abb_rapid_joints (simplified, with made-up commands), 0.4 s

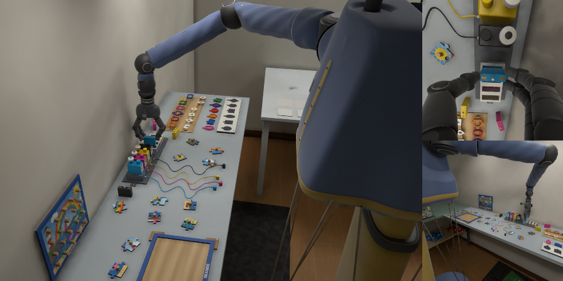R joints 84 50 -111 80 -63 0 120, 803 -475 890, 2 0 -100, 100 2 2, 48, tips 0 -36 176, 15 34 178, -15 34 178. Torso joints 877. Base. Camera 265 1012 1842, 14 -84 -53, -99 -17 1
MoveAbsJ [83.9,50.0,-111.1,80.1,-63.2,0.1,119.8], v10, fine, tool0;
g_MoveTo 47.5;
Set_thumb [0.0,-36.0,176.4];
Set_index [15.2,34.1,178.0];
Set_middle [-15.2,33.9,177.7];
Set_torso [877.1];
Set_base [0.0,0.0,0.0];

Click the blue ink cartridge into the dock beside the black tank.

MoveAbsJ [84.1,49.2,-112.7,79.8,-62.2,0.1,120.4], v30, fine, tool0;
g_MoveTo 32.8;
Set_thumb [0.0,-18.5,171.8];
Set_index [15.2,19.4,174.3];
Set_middle [-15.2,20.3,174.8];
Set_torso [875.9];
